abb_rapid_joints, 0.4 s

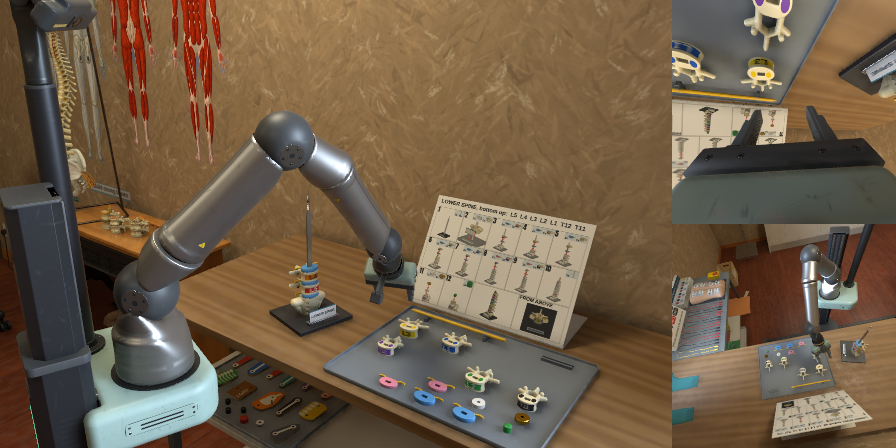R joints 38 38 35 112 39 15 -91, 611 1 114, 46 40 -79, -65 76 0, 63. Torso joints 477. Base. Camera -198 -1058 754, 49 81 -33, 85 -52 -1
MoveAbsJ [38.5,38.4,34.9,111.9,39.3,15.2,-91.3], vmax, fine, tool0;
g_MoveTo 63.3;
Set_torso [476.6];
Set_base [0.0,0.0,0.0];

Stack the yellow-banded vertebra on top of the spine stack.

MoveAbsJ [37.3,40.0,33.3,110.6,42.5,8.5,-87.0], vmax, fine, tool0;
Set_base [0.1,-0.1,0.0];
